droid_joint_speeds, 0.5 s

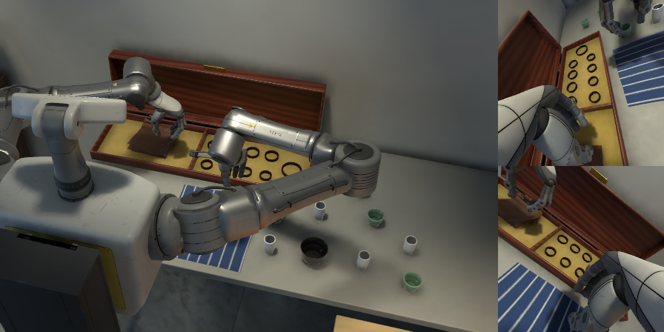R joints 65 65 -69 127 -130 77 -99, 502 -182 130, -8 0 -100, 100 1 -8, 33, tips 15 26 134, 25 74 136, 6 76 135, -11 75 132. L joints 63 40 -61 103 70 -71 7, 637 57 127, -10 20 -97, -43 87 22, 30, tips 15 -28 134, 25 -73 135, 7 -75 135, -11 -75 132. Torso joints 739. Base. Camera -617 -496 1382, 68 16 -72, 24 -97 2

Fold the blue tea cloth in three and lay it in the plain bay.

[-0.08, 0.10, -0.02, 0.06, -0.10, -0.08, 0.01, 0.74, -0.001, -0.008, 0.003, 0.001, 0.004, 0.001, 0.000, -0.004, 0.002, 0.000, 0.000, 0.000, -0.17, -0.03, -0.03, 0.37, -0.55, -0.11, 0.88, 0.71, 0.001, 0.003, 0.001, 0.001, 0.000, 0.001, -0.002, 0.000, 0.001, 0.000, 0.000, 0.000, 0.000, 0.000, 0.000, 0.000]
